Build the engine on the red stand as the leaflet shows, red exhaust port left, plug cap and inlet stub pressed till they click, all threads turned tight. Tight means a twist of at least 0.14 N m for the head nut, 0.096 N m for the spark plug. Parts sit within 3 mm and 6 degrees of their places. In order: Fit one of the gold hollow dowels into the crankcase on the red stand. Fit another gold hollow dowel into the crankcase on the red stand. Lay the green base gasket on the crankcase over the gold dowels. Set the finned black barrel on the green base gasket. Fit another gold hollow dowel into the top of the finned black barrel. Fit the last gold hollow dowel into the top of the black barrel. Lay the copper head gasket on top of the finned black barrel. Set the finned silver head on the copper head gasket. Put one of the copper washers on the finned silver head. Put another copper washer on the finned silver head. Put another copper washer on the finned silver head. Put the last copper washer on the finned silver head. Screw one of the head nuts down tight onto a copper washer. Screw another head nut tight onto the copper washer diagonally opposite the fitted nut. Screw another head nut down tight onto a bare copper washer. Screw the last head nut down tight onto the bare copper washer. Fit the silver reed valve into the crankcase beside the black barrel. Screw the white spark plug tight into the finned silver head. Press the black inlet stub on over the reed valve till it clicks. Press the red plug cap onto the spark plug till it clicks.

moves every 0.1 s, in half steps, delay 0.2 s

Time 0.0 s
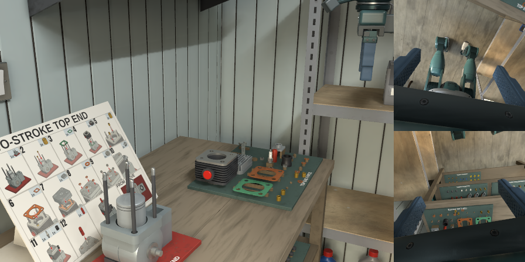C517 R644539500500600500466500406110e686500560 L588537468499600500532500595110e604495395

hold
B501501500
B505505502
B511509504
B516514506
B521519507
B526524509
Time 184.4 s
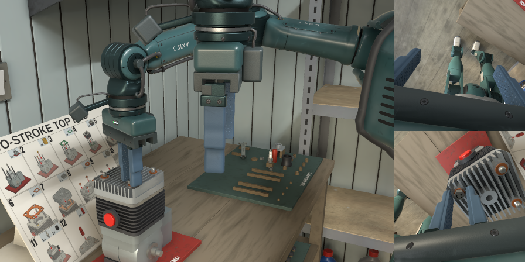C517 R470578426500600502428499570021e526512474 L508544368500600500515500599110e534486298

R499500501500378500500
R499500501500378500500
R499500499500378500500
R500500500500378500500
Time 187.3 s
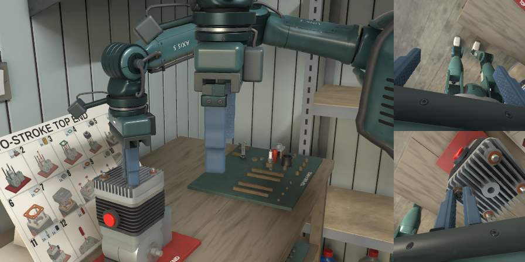C517 R470578426500600502460499591012e526511474 L508544368500600500515500599110e534486298

R499502501500618500500
R499502501500618500500
R499502501500618500500
R499502501500618500500
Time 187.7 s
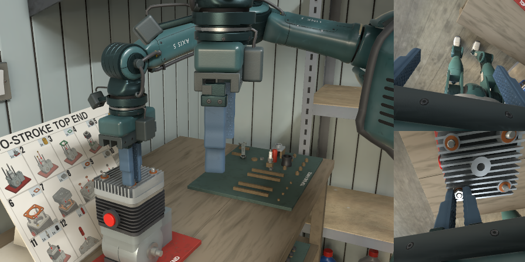C517 R470578426500600501552499585012e526509473 L508544368499600500515500599110e534486298

R499502501500618500500e503480492
R499502501500618500500
R499502501500618500500
R500502503500612500500
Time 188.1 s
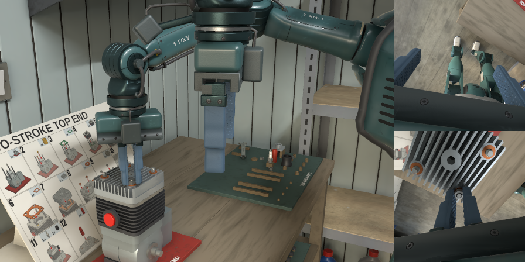C517 R470578426500600500599500516012e527506472 L508544368499600500515500599110e534485298

R501502501500578500500
R501502501500540500510
R501502501500514500509
R500502500
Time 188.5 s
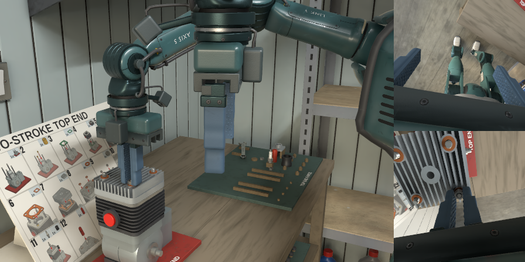C517 R470578426499600500587501451012e527502470 L508544368500600500515500599110e534485298

hold
hold
hold
R500500500500450500500
R500500500500400500500
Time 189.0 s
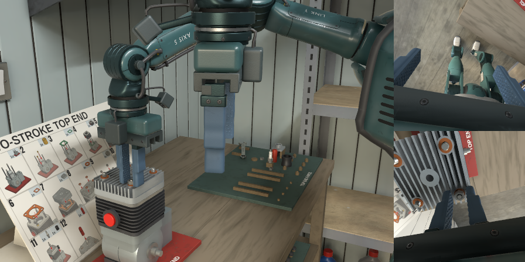C517 R470578426499600500586501448021e527502470 L508544368500600500515500599110e534485298

R500500500500380500500
R500500500500378500500
R500498500500378500500
R500500500501378501500
